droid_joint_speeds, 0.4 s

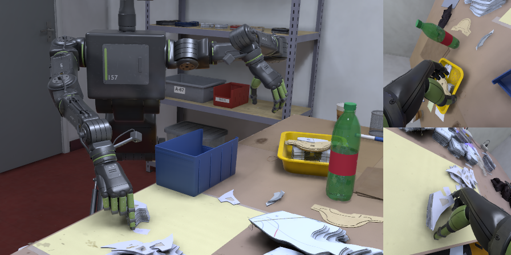R joints 74 -7 -77 24 72 -45 3, 679 39 12, -4 5 -100, 89 46 -2, 72, tips 15 -12 123, 15 105 124, 7 44 75, -10 40 66, -21 39 60. L joints 127 82 -111 119 71 -112 72, 347 457 225, -32 6 -94, -63 -76 17, 58, tips 15 -10 124, 21 -83 125, 4 -83 126, -13 -84 121, -28 -86 109. Torso joints 342. Camera 1736 142 558, -96 6 -28, 5 100 2

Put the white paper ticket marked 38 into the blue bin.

[-0.03, 0.20, -0.04, 0.33, -0.07, -0.04, 0.17, 0.25, 0.000, 0.000, 0.000, 0.000, 0.000, 0.000, 0.000, 0.000, 0.000, 0.000, 0.000, 0.000, 0.000, 0.000, 0.000, 0.00, 0.00, 0.00, 0.00, 0.00, 0.00, 0.00, 0.39, 0.000, 0.000, 0.000, 0.000, 0.000, 0.000, 0.000, 0.000, 0.000, 0.000, 0.000, 0.000, 0.000, 0.000, 0.000, 0.000]
